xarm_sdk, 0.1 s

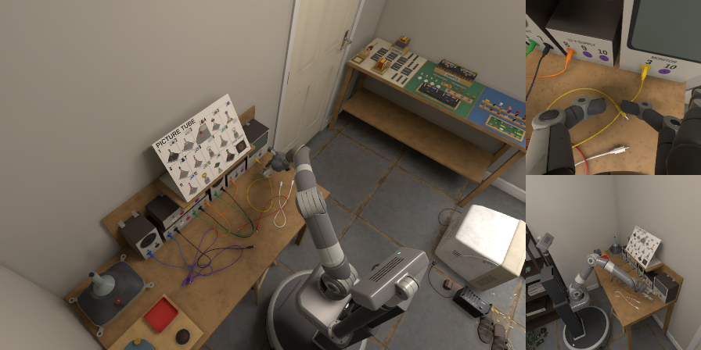R 691 -274 105, 58 18 -80, 22 -97 -6, 21, tips 0 -23 158, 30 125 157, 0 21 160, -30 125 157. Camera 117 593 1460, 33 -49 -81, -77 -63 7
arm.set_servo_cartesian([691.2, -274.4, 105.4, -175.6, -37.1, 10.0])
arm.set_gripper_position(115)
arm.move_thumb(0.0, -23.0, 158.1)
arm.move_index(30.3, 125.0, 156.6)
arm.move_middle(0.0, 20.9, 159.8)
arm.move_ring(-30.3, 124.8, 156.8)

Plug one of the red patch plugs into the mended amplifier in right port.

arm.set_servo_cartesian([669.6, -225.2, 102.6, -177.0, -37.5, 21.9])
arm.set_gripper_position(113)
arm.move_thumb(0.0, -22.5, 158.2)
arm.move_index(30.3, 125.5, 156.1)
arm.move_middle(0.0, 20.7, 159.9)
arm.move_ring(-30.3, 125.4, 157.3)
